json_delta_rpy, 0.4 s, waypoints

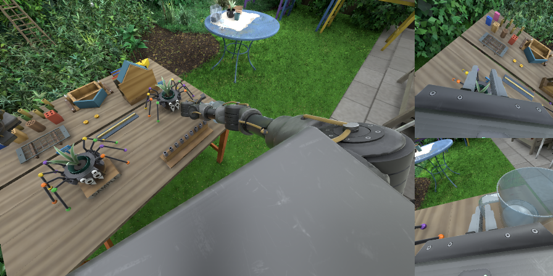R 672 -394 69, 21 -86 -47, -97 -25 1, 8. L 617 385 368, 53 49 -69, 68 -73 0, 28. Base. Camera 110 -35 717, 46 -28 -84, -51 -86 0

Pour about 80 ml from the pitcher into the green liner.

{"right": {"position": {"x": 0.9, "y": 0.5, "z": 3.9}, "rotation": {"roll": 0.2, "pitch": -0.5, "yaw": 0.0}, "grip": 0.05}, "left": {"position": {"x": 0.3, "y": -0.3, "z": -0.1}}, "base": {"forward": 0.1, "left": 0.0, "turn_left": 0.0}}
